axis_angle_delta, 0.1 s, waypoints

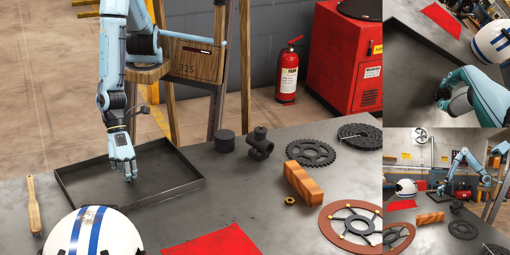R 726 184 32, 0 0 -100, 70 71 0, 21, tips 13 27 124, 25 63 126, 6 62 125, -10 43 56, -22 42 51. Camera 1825 953 998, -77 -38 -52, -44 90 -1

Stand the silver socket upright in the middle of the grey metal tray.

position: 0.0 0.0 0.0; rotation: 0.31 -0.21 0.92 0.4; gripper: 2.5; thumb: 0.0 -0.2 -0.1; index: 0.0 0.2 0.0; middle: 0.0 0.2 0.0; ring: 0.0 0.0 -0.1; little: 0.1 -0.1 0.1
